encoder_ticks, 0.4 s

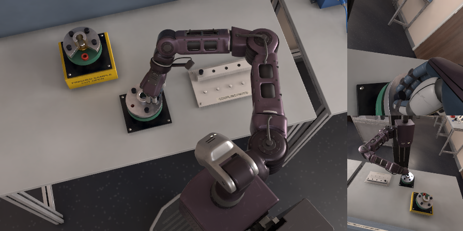R joints 82 47 -90 97 120 -69 -68, 437 -96 950, -3 1 -100, -36 93 2, 9, tips 12 28 104, 20 50 105, 5 48 105, -8 36 47, -18 35 42. Torso joints 670. Base. Camera -19 200 2195, 28 -23 -93, -62 -78 0
2986,2578,1027,3155,3410,1259,1275,9,12,28,104,20,50,105,5,48,105,-8,36,47,-18,35,42,670,0,0,2048

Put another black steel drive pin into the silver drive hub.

2991,2579,1030,3159,3412,1255,1280,26,12,19,105,20,59,105,5,59,105,-8,35,50,-18,34,44,670,0,0,2048
